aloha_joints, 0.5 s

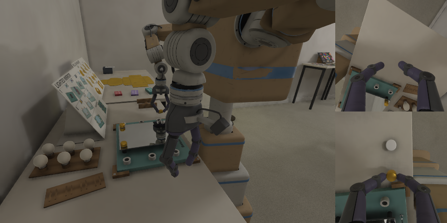R joints 89 30 -123 128 -63 -21 4, 251 -230 46, 0 0 -100, -100 2 0, 21, tips 0 -18 146, 0 19 146. L joints 113 72 -113 140 -84 3 17, 243 382 171, 0 0 -100, 77 64 0, 30, tips 0 24 146, 0 -23 147. Torso joints 549. Base. Camera 309 679 425, -10 -91 -39, -99 10 1
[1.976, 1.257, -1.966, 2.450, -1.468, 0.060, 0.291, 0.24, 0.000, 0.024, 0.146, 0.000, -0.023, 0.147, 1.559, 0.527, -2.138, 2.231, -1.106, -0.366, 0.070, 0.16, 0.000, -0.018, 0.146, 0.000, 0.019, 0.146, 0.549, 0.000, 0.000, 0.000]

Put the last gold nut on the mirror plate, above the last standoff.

[1.982, 1.258, -1.964, 2.452, -1.472, 0.066, 0.293, 0.24, 0.000, 0.024, 0.146, 0.000, -0.023, 0.147, 1.673, 0.254, -2.030, 2.236, -1.173, -0.196, -0.442, 0.04, 0.000, -0.012, 0.144, 0.000, 0.009, 0.143, 0.547, 0.000, 0.000, -0.001]
